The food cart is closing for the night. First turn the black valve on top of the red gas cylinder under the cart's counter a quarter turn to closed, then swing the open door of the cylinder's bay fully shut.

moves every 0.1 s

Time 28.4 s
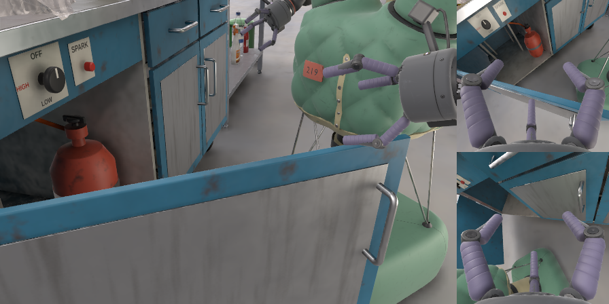C528 R514560568422548460460510591102e549445600 L540546380429536560560489579102e608445374

R500499500 L501499500
R497494496501498498500
R491487489503495496500
R483478479505490492500
R476470470507487489500
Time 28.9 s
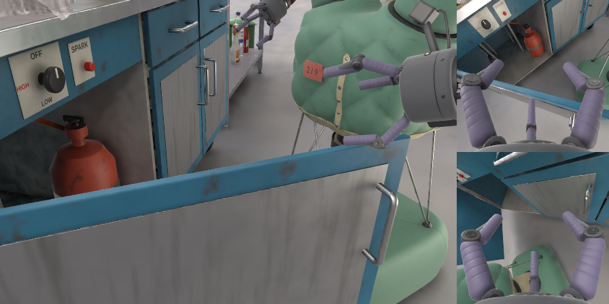C528 R510555563429555457454509588102e545438594 L540546380429537560560489579102e608446374

R472466465509485488500 L500498501
R471466461510485488487
R471469461512486489500e505449429
R471473461513488491500e520462432
R472477463514490494487e529472445
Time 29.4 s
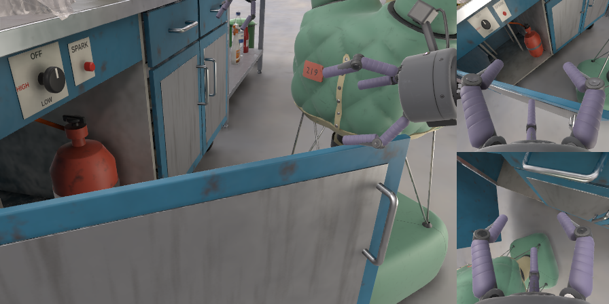C528 R497542546449574456437504578087e542414565 L539546380429537560560489579102e608445374

R474481463514491496500e529483463
R475484463514491497500
R475486462514492499486
R475488461515492500500
R475489460515492501480
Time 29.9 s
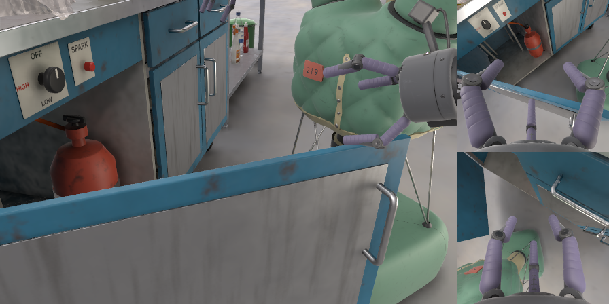C528 R486536529457585468428489568060e553408555 L540546380429537560560489579102e608445374

R474493458515492502500
R473497456516492503481
R472505453517493505500
R472513450518494506482e470533482
R473522450519495509500e462538471
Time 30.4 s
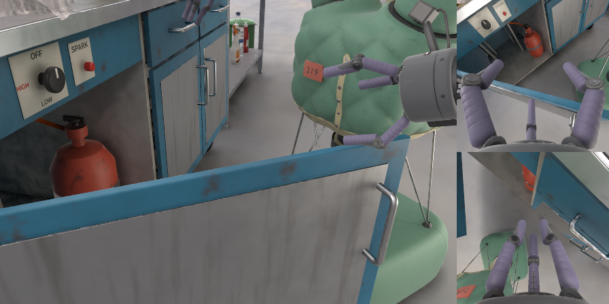C528 R473538508455588487422468554023e547416553 L540546380429537560560489579102e608445374

R474530452519496511492e457541461
R475537455518496513500e460546454
R476541458516497515500
R474544462515497517500
R472546467514497518500
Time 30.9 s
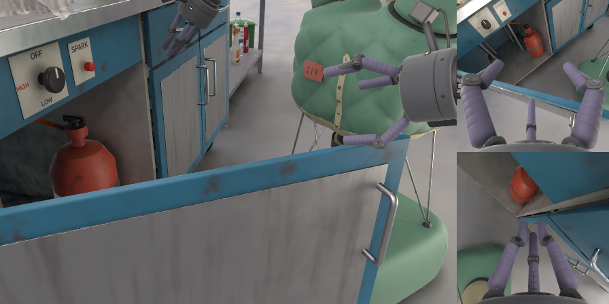C528 R462555489438578508430440538020e529436533 L540546380429537560560489579102e608445374

R470546473513497518500
R469545480511497517500
R469542486511498516500
R468540491510498515500
R467538494510498515500
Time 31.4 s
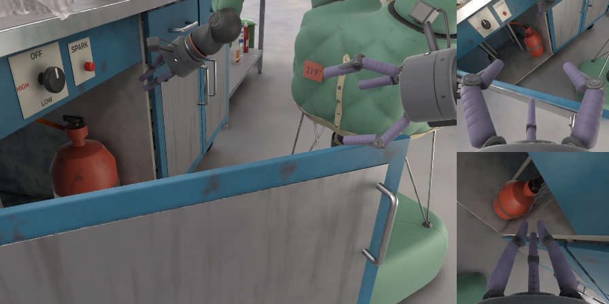C528 R447574481420558518446419524020e516462514 L540546380429537560560489579102e608445374

R466536496509498515500
R464534498509498515500
R462532499508498515500
R459530501508498515500
R458528502507498515500
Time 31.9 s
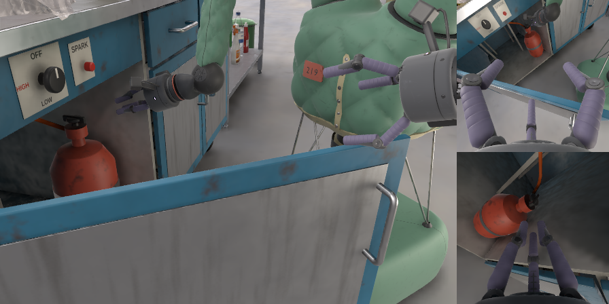C528 R430588479409535522467406511020e508489505 L540546380429537560560489579102e608445374

R461523503506499513500
R468518504505500511500
R477512504503500507500
R485508504502500504500
R492504504
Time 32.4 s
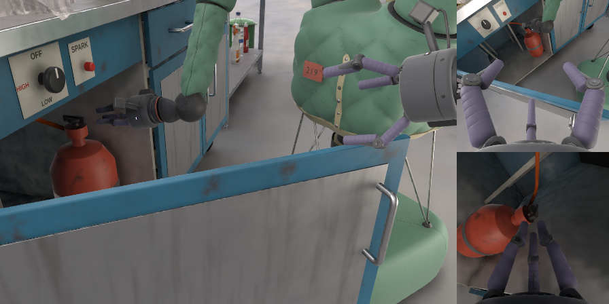C528 R418594479405521524480402505020e504507503 L540546380429537560560489579102e608445374

hold
hold
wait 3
R500498501
R500498502
hold
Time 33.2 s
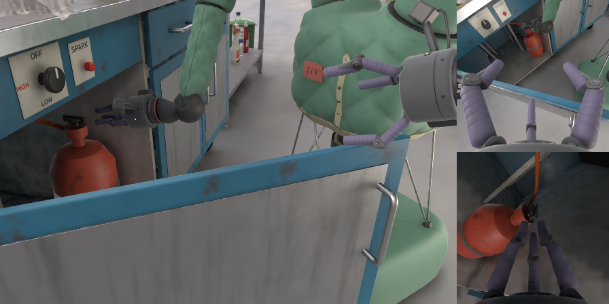C528 R418594480405521524480402505020e504508503 L540546380429536560560489579102e608445374

hold
hold
R495499503500500501500
R489500505
R483501507500500502500
R480502509500500502500
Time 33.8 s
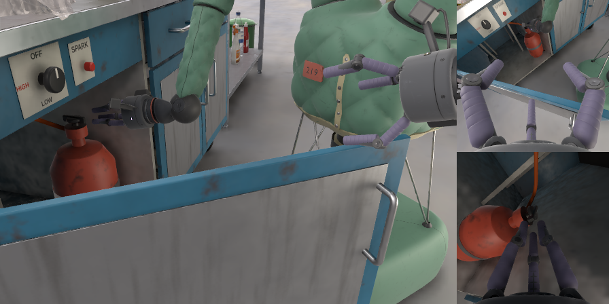C528 R414594481405520524481402505020e503509504 L540546380429536560560489579102e608445374

R480503509500500502500
R479502508500499502500
R482502507
R485502505
R489500503500500500500
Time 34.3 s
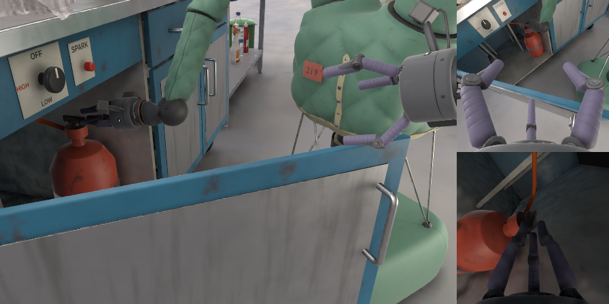C528 R406596484404517524483402504020e500514505 L540546380429537560560489579102e608445374

R493500502
R496500500
R498499497500501500500
R499499494500502500500
R500499492500503500500
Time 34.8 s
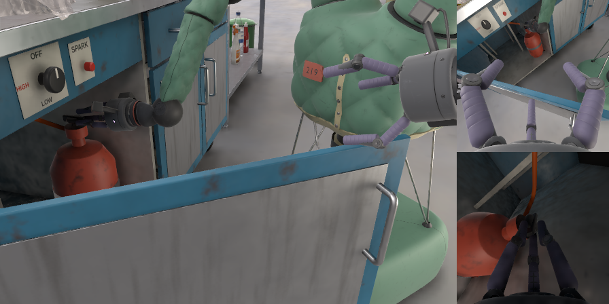C528 R403597484405517525483402504021e500516504 L540545380429537560560489579102e608445374

R499499489500503500500
R498499486500503500500
R496499484499502500500e496506486
R494499484499502500500e495506486 L500499500
R492499485499502500500e495506487
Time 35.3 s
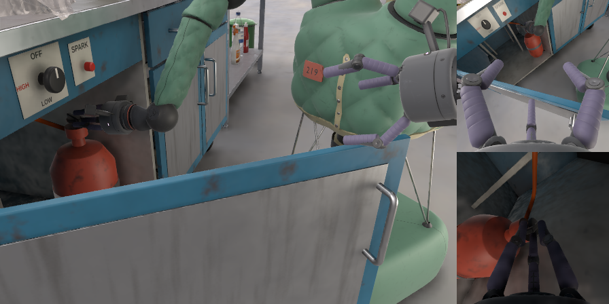C528 R403597481407517532484401505022e499518499 L540546380429537560560489579102e608445374

R491499486499502500500
R489498488499503500500
R486498491499503500500
R485497495e493507493
R486497499e491502498 L500498501
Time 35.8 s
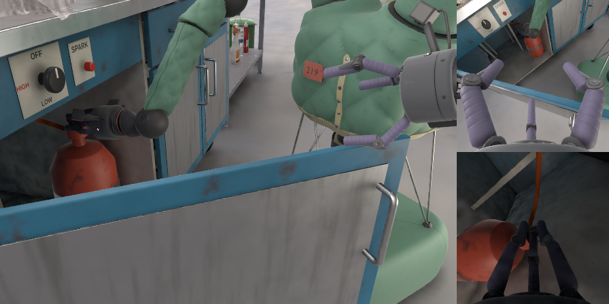C528 R399597476409518538483402506021e498522494 L540546379429536560560489579102e608445374

R487496501e492502500
R488496503e496503502 L501498501
Re497503502
R492496504
hold
hold
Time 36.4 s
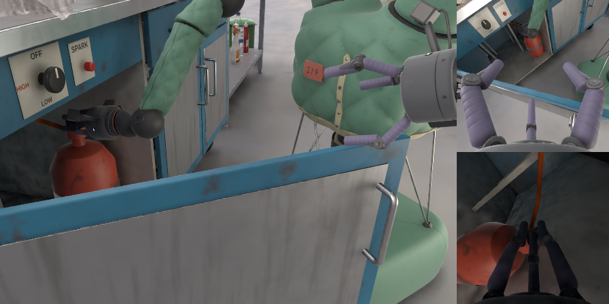C528 R397597476409518538483402506020e496522493 L540546379429536560560489579102e608445374

R502495500 L500499497499500499494
R514494496 L501500492498500498482
R531492490 L502500485497501496500
R548494486499498499503 L504501480496501495467
R559493488499497497500 L504502476496501493500
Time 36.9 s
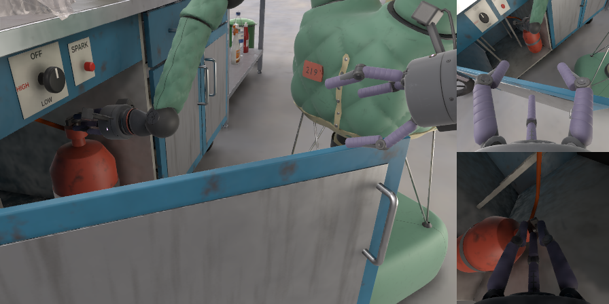C528 R408595472409519536483402507020e498517493 L540546374431542559561489579078e608445374

R565494493498496495500 L504503473495501492467
R568494499498495493500 L502506472494501492500
R568494504497495491507 L500509473494501492483
R566490509496495490500 L498514477494501491500
R563484513494494489512 L496518481494501491488
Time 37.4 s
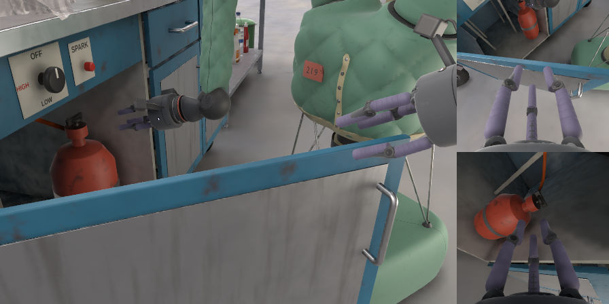C528 R438593473409531527470405509032e505498495 L541551362439555556560487579040e606446372

R556476517492495489500e508442517 L494521486494501492500
R550470520491495488518e501438518 L492522490495501493494
R543465522491496488500e495433519 L491523493495501494500
R539461524490497488500e498433523 L491523496496500494500
R535457525490498489515e506433529 L491523498496500494495
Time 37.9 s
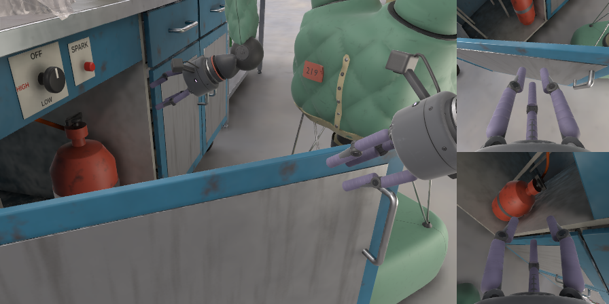C528 R458579481415550515453414519057e506470504 L537562357446565553560486579027e601452370

R533455527489498489500 L491524499496500494500
R531452527489498488523 L491524500496501495497
R531451529488498488500 L490524503496501496500
R530450529488498488518 L491524506497500496500
R528454527489498489500 L492520509498500497500
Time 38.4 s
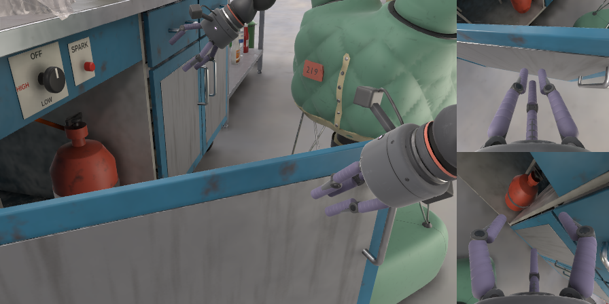C528 R472558493425566501438428531096e516440524 L533573358451571551560485579021e595459368

R525459524490499490510 L494517511
R521467519492499492500 L495512511
R516473515494499494500 L496509511499500500500
R509483510497499496500 L498504507
R504491505
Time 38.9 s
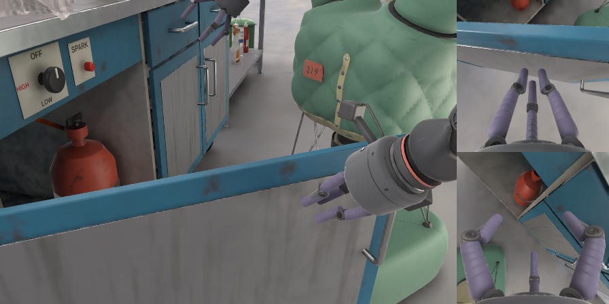C528 R479546500432573493430438537102e531424541 L531579362452572550560485579021e593462368

hold
hold
R500499501
hold
hold
L500497501
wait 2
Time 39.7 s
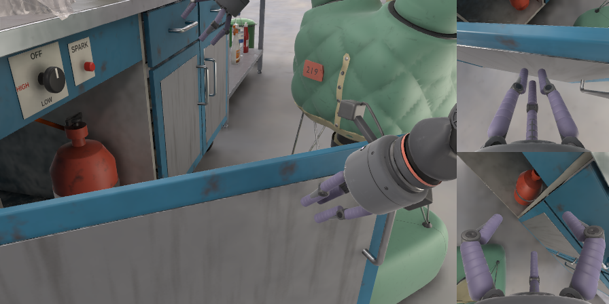C528 R479546500432573493430438536102e532423541 L531578362452572550560486579021e593461368

hold
L498498508
L496498515500499500500
L492498524
L489498531500498500500
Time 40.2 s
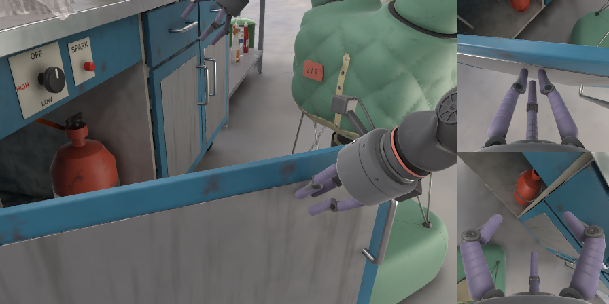C528 R479546500432573493430438536102e532423541 L529578367451572549559486579021e592460369

L484498539500498501500
L480498547501497501500
R500499501499500500500 L476498553501496501500
L472498557501496501500
L468498558501495501500
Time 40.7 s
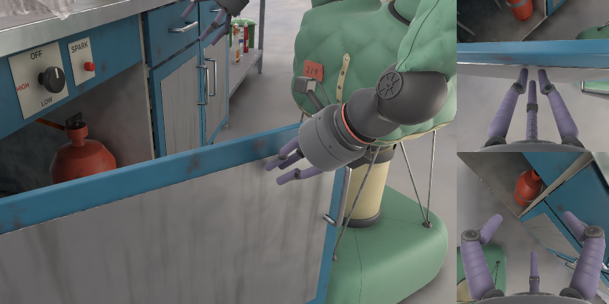C528 R479546500432573493430439537102e532423542 L519578389448571548555485582021e586456374

L465498557501495501500
L462498555501495501500
L460498554501495501500
L457498552501495502500
L455499550501495502500
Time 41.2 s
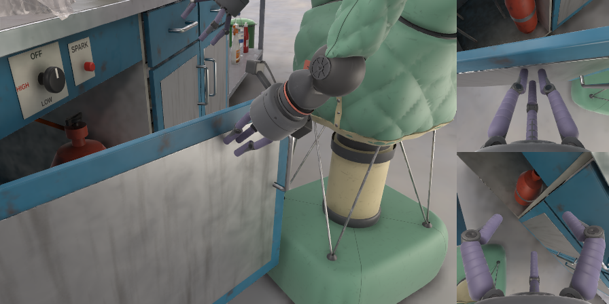C528 R479546500432573493430439537102e532423542 L501578413444569545549485586021e572456384

L453498547501495502500
L451498545500495502500
L448498542500495502500
L446498540501495502500
L445498537501495502500
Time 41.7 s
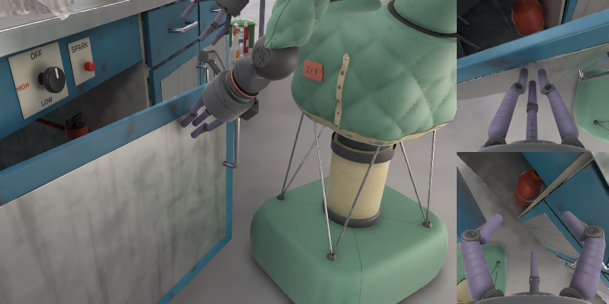C528 R479546500432573493430439537102e532423542 L478578432439568541543485589021e557459399

L446498534501495502500
L449498529501496502500
L451497525501496502500
L454497520500496502500
L458497517500496502500
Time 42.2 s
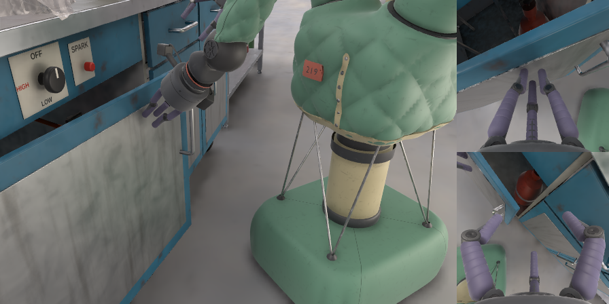C528 R479546500432573493430439537102e532423542 L457579445436567538538484591021e544464412

L463497513
L467497511501497502500
L473497509
L477498507500498501500
L482497505
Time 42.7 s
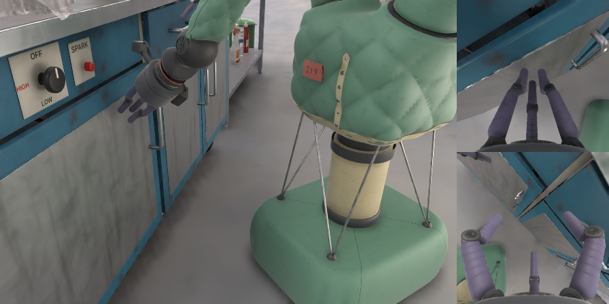C528 R479546500432573493430439537102e532423542 L443578449434566536535484593021e537468419

L487498504500499500500
L493498502
hold
hold
L499499501
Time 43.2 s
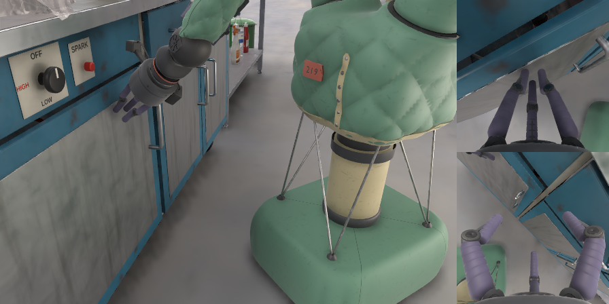C528 R479546500432573493430439537102e532423542 L441578450434566535534484593021e535469420

hold
L502498500500500501536
L512496498
L525491495500500500540
R502498500 L540484490500500500540
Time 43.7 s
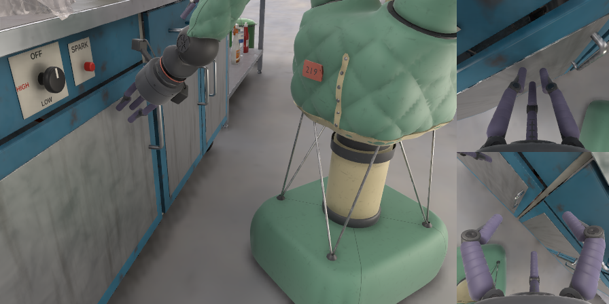C528 R479546500432573493430439537102e532423542 L446577449433566535534484593035e538468419

L549478487500500500540
L551475487500500500540
L548474489500500500540
L541477491500501500540e526472487
L534481492500501499539
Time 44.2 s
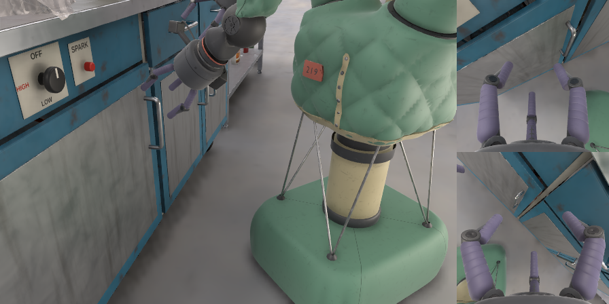C528 R479546500432573493430439537102e532423542 L466567444433565535534485593084e553454414

L522487495
hold
hold
hold
hold
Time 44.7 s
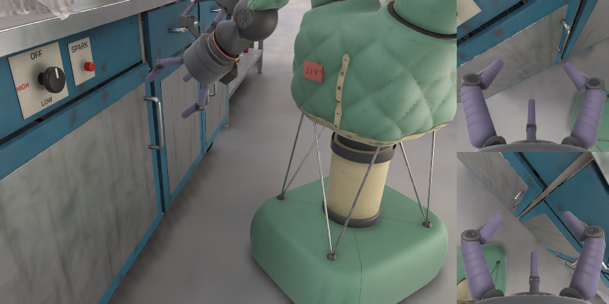C528 R479546500432573493430439537102e532423542 L470564443434566535534485593102e556450412

hold
hold
hold
hold
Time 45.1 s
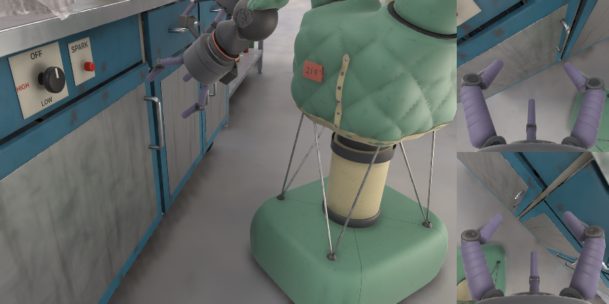C528 R479546500432573493430439537102e532423542 L470564443434566535534485593102e556450412

hold
hold
hold
hold
hold
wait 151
done
